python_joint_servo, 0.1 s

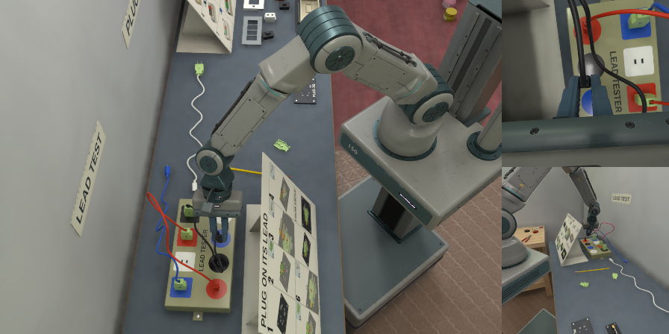R joints 16 41 -2 104 47 36 -105, 603 -74 142, 25 35 -90, 75 -66 -4, 13. Torso joints 598. Base. Camera 844 381 1238, -32 -44 -84, -80 60 -1
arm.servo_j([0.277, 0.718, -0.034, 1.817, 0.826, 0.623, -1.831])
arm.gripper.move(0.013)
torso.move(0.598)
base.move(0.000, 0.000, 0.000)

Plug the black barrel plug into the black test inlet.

arm.servo_j([0.350, 0.814, 0.063, 1.805, 0.957, 0.542, -2.018])
arm.gripper.move(0.000)
